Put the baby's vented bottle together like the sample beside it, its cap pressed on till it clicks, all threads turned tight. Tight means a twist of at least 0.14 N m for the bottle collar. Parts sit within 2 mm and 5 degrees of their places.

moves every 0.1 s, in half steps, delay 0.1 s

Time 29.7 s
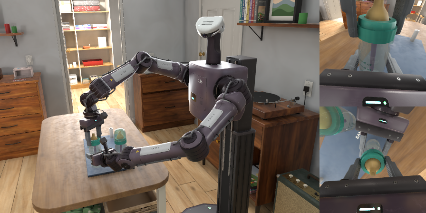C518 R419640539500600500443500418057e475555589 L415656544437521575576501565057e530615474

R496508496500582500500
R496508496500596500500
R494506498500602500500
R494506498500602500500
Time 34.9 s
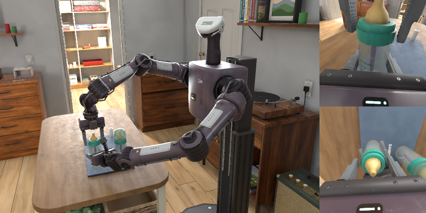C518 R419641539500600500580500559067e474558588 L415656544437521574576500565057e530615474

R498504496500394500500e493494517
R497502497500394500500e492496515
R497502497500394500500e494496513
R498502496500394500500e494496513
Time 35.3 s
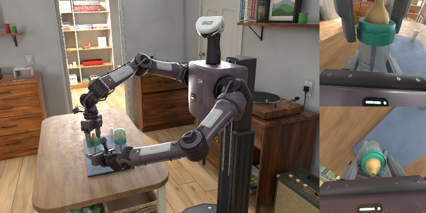C518 R419641539499600500512500599067e474558589 L415656544437521575576500565057e530615474

R498502496500394500500e494496513
R497502497500394500500e494496513
R497504497500394500500e494496513
R498504496500396500484e494496513
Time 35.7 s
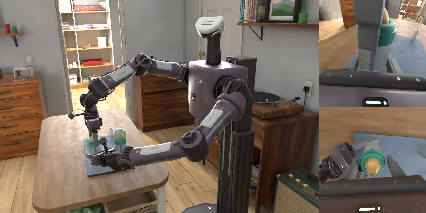C518 R419641539500600499436500577067e474558589 L415656544437521575576500565057e530615474

R498502496500410500500
R498502496500430500500e495494512
R497502497500460500500
R497504497500492500500
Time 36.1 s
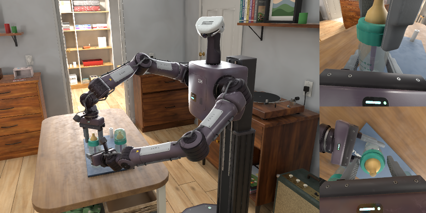C518 R419641539500600499406500534057e474557589 L415656544437521574576500565057e530615474

R496502496500526500500
R496504496500558500500
R496504496501582501494
R497504497500594500500
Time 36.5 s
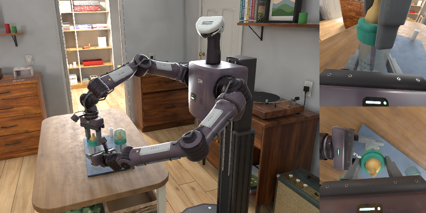C518 R419641539500600499426500567057e473560589 L415656544437521574576500565057e530615474

R497502497500600500500
R496502496501602499500e496504507
R497504495500602500500e498494506
R497502495500600500500e495496512
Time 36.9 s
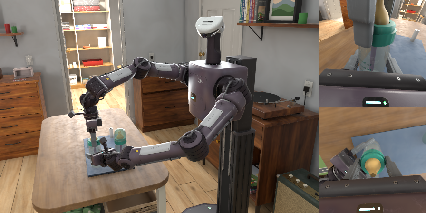C518 R419641539500600500494500600057e473562588 L415656544437521575576500565057e530615474

R497502497500600500500e494498513
R496502496500602500500e495494512
R496504496500602500500e494496513
R497504495500602500500e494496513
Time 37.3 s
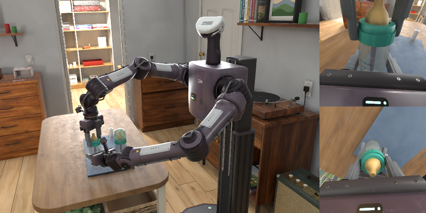C518 R419641540500600500566500575057e473562587 L415656544437521574576501565057e530615474

R497504495500602500500e493496517
R496502496501602501500e494496516
R496502496501602501500e494496516
R494502495499602501500e492494515
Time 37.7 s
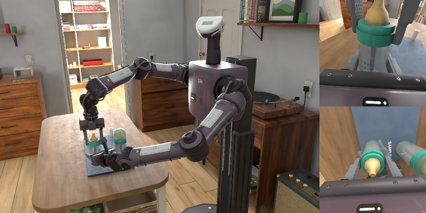C518 R419641540501600501600499507057e474562587 L415656544437520575576501565057e530615474

R494502495499602501500e492494515
R496504496501600501500e493496517
R496504496501596501500e494496513
R496502496501588501500
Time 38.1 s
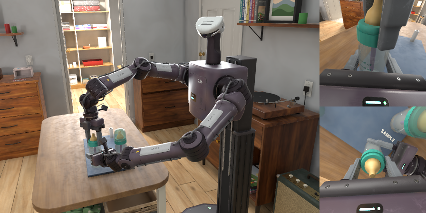C518 R419642539501600500577499436057e473562587 L415656544437520575576500565057e530615474

R494502495501576501500e494494516
R496504496501564501500e494490516
R494502498501552501500 L500504500500498500500
R494502498500540500500
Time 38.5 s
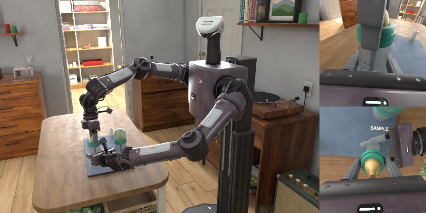C518 R419642539500600500538500408058e473562587 L415656544437520575577500564057e530615474

R497502495500522500500
R497502495500508500500
L498502496
hold
R497502497500502500511
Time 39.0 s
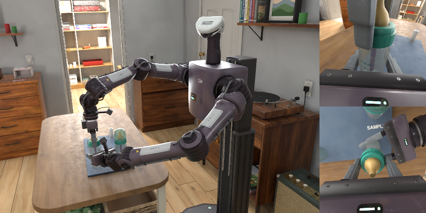C518 R419642539500600500529500404057e473563587 L415656544437521575576500565057e530615474

hold
hold
hold
hold
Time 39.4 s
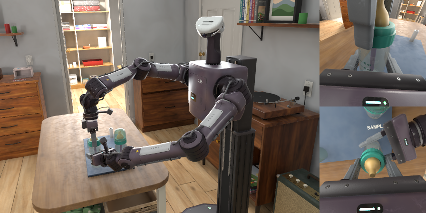C518 R419642539500600500529500404065e473563588 L415656544437521575576500565057e530615474

hold
hold
R497494495500490500500
R497484495500478503500
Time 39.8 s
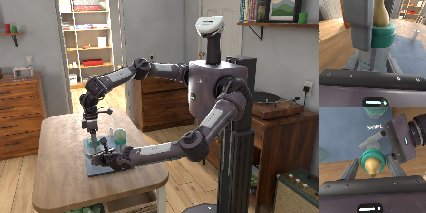C518 R419641539500600500531500405068e473562588 L415656544436520574576500565057e530615474

R496466496499460507500
R494450498498444511500
R494442498499434513500e501436549
R493444499501430514500e507436546
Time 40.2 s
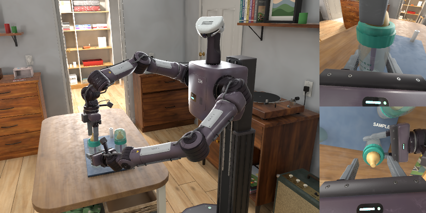C518 R418630539492600497566503425068e473552594 L415656544436520574576500565057e530615474

R489460509504428514500
R486480522505428515500
R482502535507428517500e486478579
R480520546508428518503e478498588
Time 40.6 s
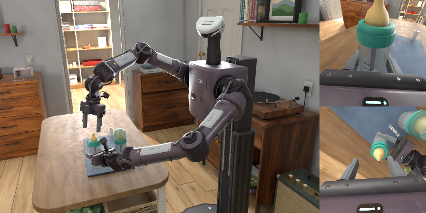C518 R416625545483598494595515471068e473544605 L415656544436520574576500565057e530615474

R478528552509430516500e477510592 L499504499
R478530552511430518500e482512589
R478532552514430520500e488514586
R479532554517430520500e491520583
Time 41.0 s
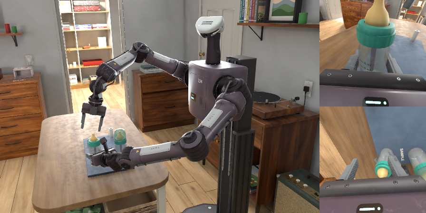C518 R411631557473596490592529525071e470546622 L415656544436520574576500565057e530615474

R479532554518430522500e496516580
R478532552518430522500e500518578
R478530552521432521500e502526579
R478532555523434523500e503534581
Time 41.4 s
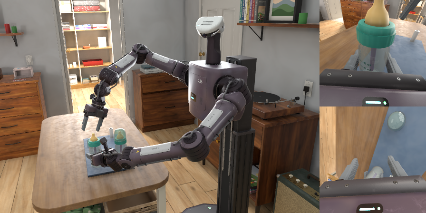C518 R406637569463592487560535572071e469551636 L415656544436520574576500565057e531615474

R478532555524434524500e506544583
R479532554526434525500e510548582
R478530552528434525500e516546578
R480530552528436525500e520540571
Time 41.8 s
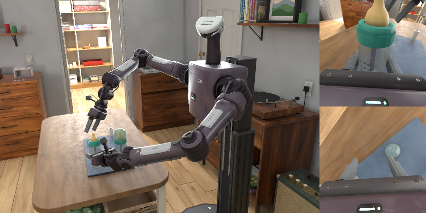C518 R402644582454587483511524596071e470560652 L415656544436521574576500565057e531615474

R481532545528440525500e522534562
R485534535528448522500e521530551
R491530519522462517500e515524535
R496524504513476512500e510522525
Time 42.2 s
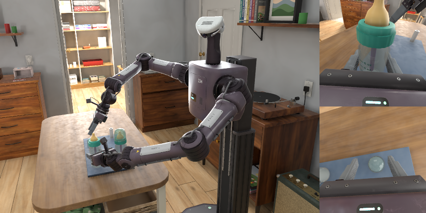C518 R399650591447583481471504596071e473566660 L415656544436521574576500565057e531616474

R497512497506488505500e508514518
Re506510514
hold
hold
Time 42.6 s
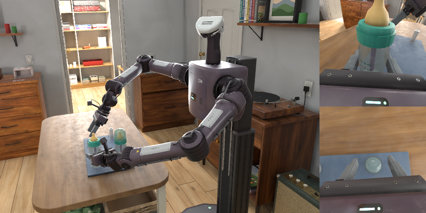C518 R399652591446582480466500594071e474568661 L415656544436520574576500565057e531615474

hold
hold
R500502497
hold
R501502499
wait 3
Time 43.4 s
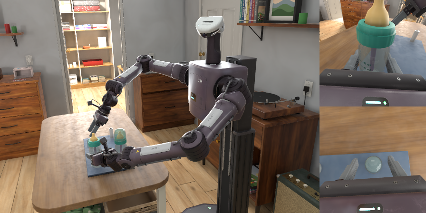C518 R399652591446582480466500594071e474568662 L415656544436520574576500565057e531615474

R498514496
R497526495
R497536495
R498540496503498500473
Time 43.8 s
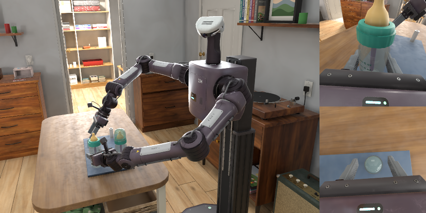C518 R399656590446582480466501594071e473570660 L415656544436520574576500565057e530615474

R500536497
R498526496500500500500
R499514499
R499506499
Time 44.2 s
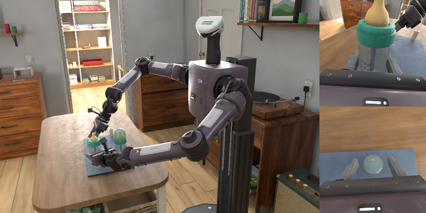C518 R399662590446582480465500594062e472572659 L415656544436520574576500565057e531615474

hold
hold
hold
hold
hold
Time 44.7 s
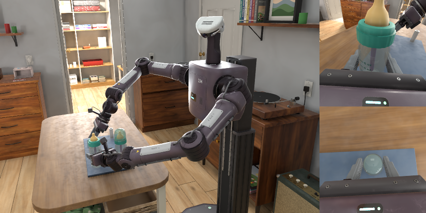C518 R399662590446582480465500594048e472572659 L415656544436520574576500565057e530615474

hold
R500490497
R501474496500498500500
R501450493e512478516
R502430486500496500500e512470513
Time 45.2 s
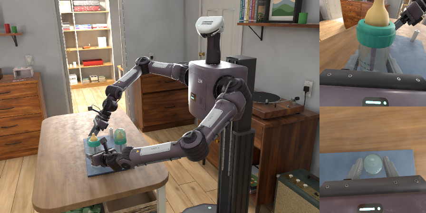C518 R399655590446582479464500593048e473569660 L415656544436520574576500565057e531615474

R511424464501494499500
R518426444501494499500
R523432429
R524438425500496500500
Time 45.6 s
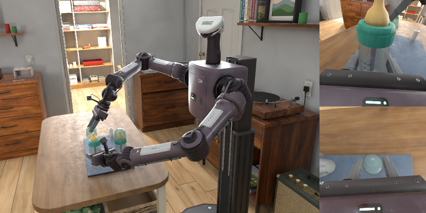C518 R403638579447582477461500592048e472562656 L415656544436520574576500565057e531615474

R524442422500494500500
R525444421500494500500e494468462
R525444421500494500500
R525442421
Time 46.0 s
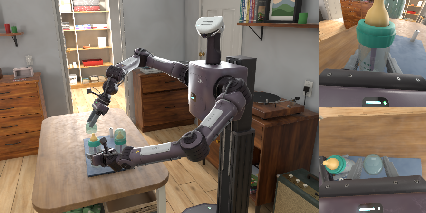C518 R409625562448582475457500590048e470555645 L415656544436520574576500565057e531615474

R525444421500496500500
R527448419501494501500
R528464418500492500500
R527488419500492500500
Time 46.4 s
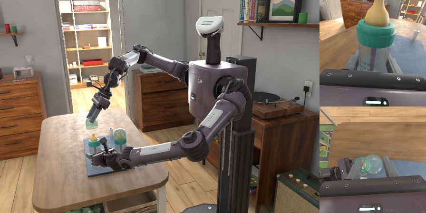C518 R415614545449582473453500588048e469549632 L415656544436520574576500565057e530615474

R515532447500494500500e494506476
R504564477500496500500e492520503
R498560496500496500500
R497540500
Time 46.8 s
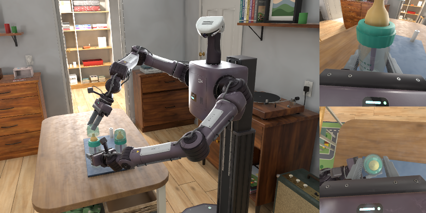C518 R417623538450582471449500586049e467552626 L415656544436521574576500565057e530615474

R499520499
hold
R500502497500500500500
hold
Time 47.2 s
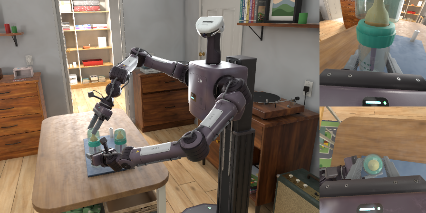C518 R417625538450582471449500586050e467553627 L415656544436520574576500565057e530615474

hold
R498510496
R498520496500500500504
R500528497
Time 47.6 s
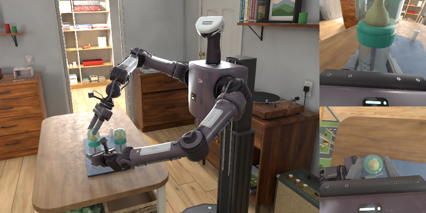C518 R417627538450582471449500586051e466554626 L415656544436520574576500565057e530615474

R500530497
R500532497
R500542497
R499542499
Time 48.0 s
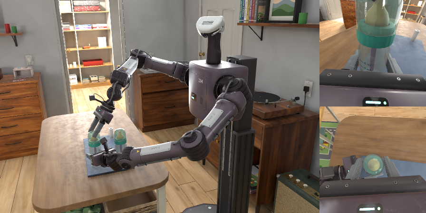C518 R417629538449580470449500586052e466556627 L415656544436521574576500565057e530615474

R499538499
R499528499
R499516499
R499506499
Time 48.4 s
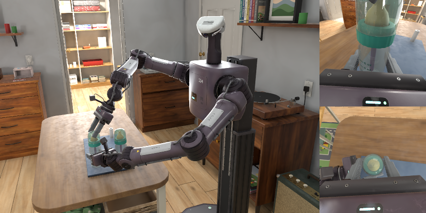C518 R417629538449581470449500586051e466556627 L415656544436521574576500565057e530615474

R500496497
R500494497
hold
hold
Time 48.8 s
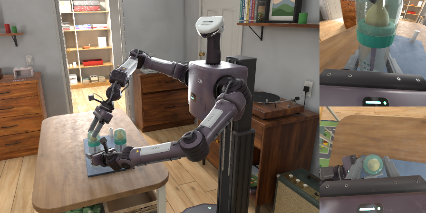C518 R417629538450582471449500586051e466555626 L415656544436520574576500565057e530615474

hold
R500504497500500500519
R500506497 L498508496500500500528
R499506499
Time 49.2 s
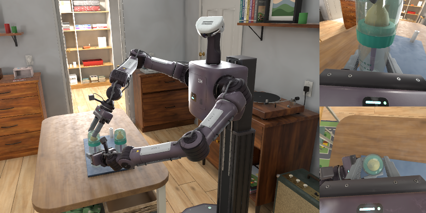C518 R417629538450581471449500586051e466556626 L415656544436520574576500565057e530615474

hold
hold
hold
hold
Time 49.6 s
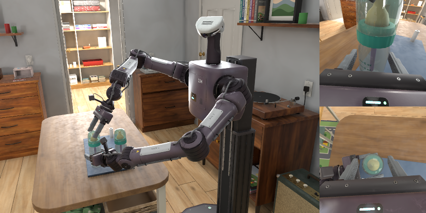C518 R417629538450581471449500586070e466556627 L415656544436520574576500565085e530615474

R498502496 L500502497
R498490496 L505502491
R501472499 L514500481
R518452510e513472533 L526496464
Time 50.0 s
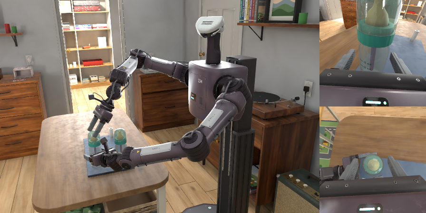C518 R417626538450581471449500586070e466554627 L417656542436520574576500565085e532615472

R535438523e518464546 L538492451
R550438534 L549486442
R555448538 L553480437
R543468530 L548478441
